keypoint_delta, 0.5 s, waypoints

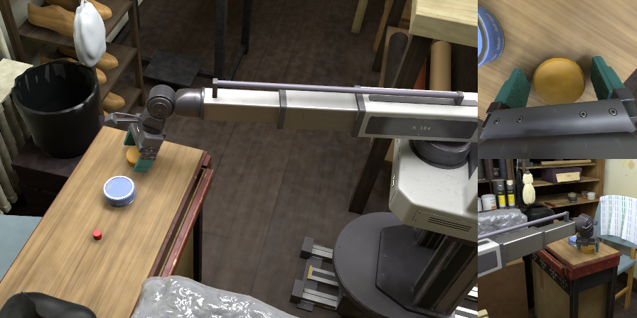R -210 1036 930, -39 91 -16, -38 0 92, 90. Base. Camera 1796, 5 74 67, 100 -6 0

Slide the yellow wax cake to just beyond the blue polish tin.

R500460500 B499500500
